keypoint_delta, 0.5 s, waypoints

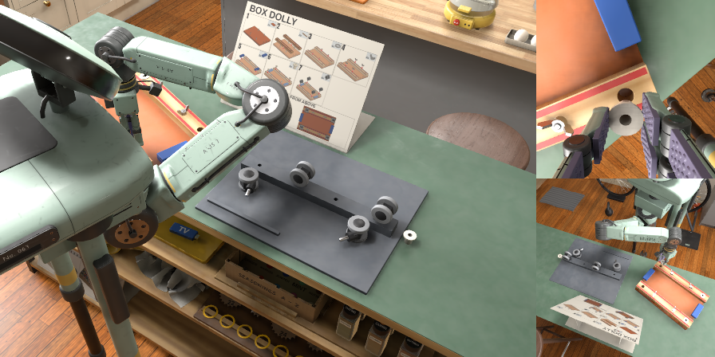R -313 894 1071, 1 100 -1, 25 -1 -97, 27. Base. Camera 1894, 2 69 72, 100 -2 0

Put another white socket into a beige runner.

R500503501501500488495501512 B499500500
